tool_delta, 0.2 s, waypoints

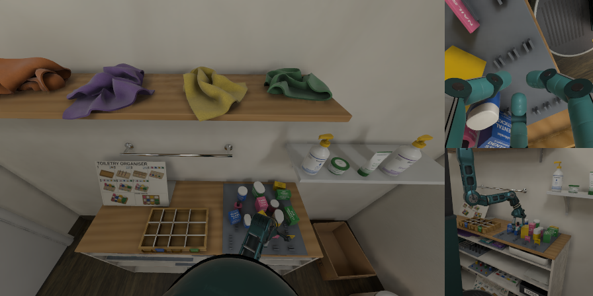R 190 840 237, -8 100 -5, -87 -9 -49, 20, tips 0 -18 153, 16 9 152, -16 9 152. Base. Head 8 44. Camera 943, 0 69 72, 100 0 0

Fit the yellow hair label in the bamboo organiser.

R543392488499499500500t500500500i500500500m499500500
